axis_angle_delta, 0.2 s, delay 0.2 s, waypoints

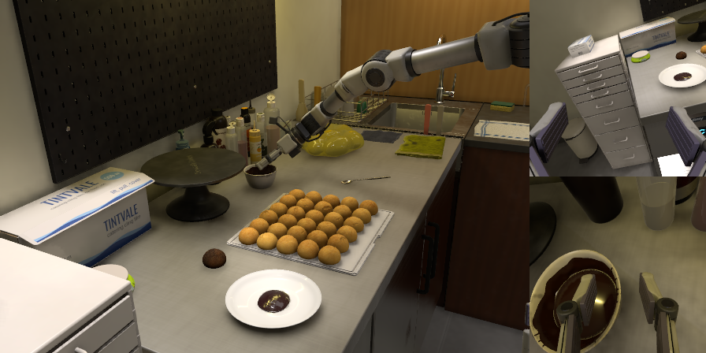R 572 -802 53, 77 -18 -62, -42 -86 -27, 45. L 590 336 268, 71 -70 -10, -69 -65 -33, 96. Camera 964 674 628, -24 -90 -38, -96 28 -4

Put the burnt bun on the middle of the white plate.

right position: -2.0 -1.3 2.9; rotation: 0.85 0.37 0.38 0.3; gripper: 4.6
left position: -0.1 0.0 0.0; rotation: -0.52 -0.85 -0.05 0.1
